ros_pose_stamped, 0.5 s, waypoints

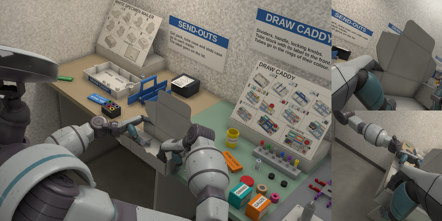R 699 -25 875, 0 0 -100, 1 100 0, 38, tips 22 31 152, 30 89 154, 6 91 154. L 785 161 882, 25 -89 -38, -89 -6 -45, 59, tips 24 -19 150, 30 -99 155, 6 -98 155. Base. Camera -224 -779 1963, 63 54 -56, 69 -72 7
right_pose: {position: {x: 0.6988, y: -0.0254, z: 0.8751}, orientation: {x: -0.006, y: -1.000, z: -0.002, w: 0.001}}
right_gripper: {position: 0.0383}
right_thumb: {thumb_x: 0.0218, thumb_y: 0.0314, thumb_z: 0.1523}
right_index: {index_x: 0.0297, index_y: 0.0893, index_z: 0.1540}
right_middle: {middle_x: 0.0061, middle_y: 0.0908, middle_z: 0.1539}
left_pose: {position: {x: 0.7849, y: 0.1611, z: 0.8817}, orientation: {x: 0.514, y: -0.652, z: 0.515, w: 0.214}}
left_gripper: {position: 0.0590}
left_thumb: {thumb_x: 0.0244, thumb_y: -0.0191, thumb_z: 0.1504}
left_index: {index_x: 0.0301, index_y: -0.0987, index_z: 0.1548}
left_middle: {middle_x: 0.0060, middle_y: -0.0983, middle_z: 0.1548}
base: {forward: 0.0000, left: 0.0000, turn_left: 0.000}

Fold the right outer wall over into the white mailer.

right_pose: {position: {x: 0.7006, y: -0.0334, z: 0.8777}, orientation: {x: -0.006, y: -1.000, z: -0.002, w: 0.001}}
right_gripper: {position: 0.0325}
right_thumb: {thumb_x: 0.0219, thumb_y: 0.0343, thumb_z: 0.1520}
right_index: {index_x: 0.0297, index_y: 0.0850, index_z: 0.1535}
right_middle: {middle_x: 0.0061, middle_y: 0.0877, middle_z: 0.1540}
left_pose: {position: {x: 0.7856, y: 0.1607, z: 0.8713}, orientation: {x: 0.508, y: -0.661, z: 0.514, w: 0.201}}
left_gripper: {position: 0.0665}
left_thumb: {thumb_x: 0.0055, thumb_y: -0.0110, thumb_z: 0.1484}
left_index: {index_x: 0.0310, index_y: -0.0972, index_z: 0.1549}
left_middle: {middle_x: 0.0060, middle_y: -0.0983, middle_z: 0.1538}
base: {forward: 0.0001, left: 0.0001, turn_left: 0.000}
